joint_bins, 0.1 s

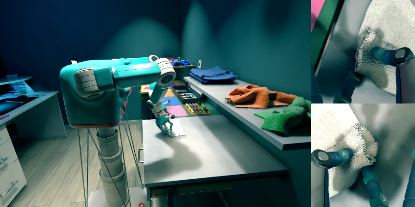R joints 103 3 -118 96 69 -52 -68, 372 26 774, 34 -1 -94, -92 -24 -32, 19, tips 0 -27 124, 93 0 111, 0 5 127, -96 0 109. L joints 85 53 -121 125 -143 52 95, 382 234 772, 33 -2 -94, 90 -31 32, 14, tips 0 23 124, 95 0 110, 0 -4 122, -94 0 110. Torso joints 435. Base. Camera 267 -899 1298, 4 94 -33, 100 -5 -3

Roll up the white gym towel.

128 128 128 128 128 128 128 0 128 136 123 126 128 130 128 116 116 130 128 130 128 128 128 128 128 128 128 0 128 126 126 126 128 130 128 130 126 130 128 130 128 128 128 128
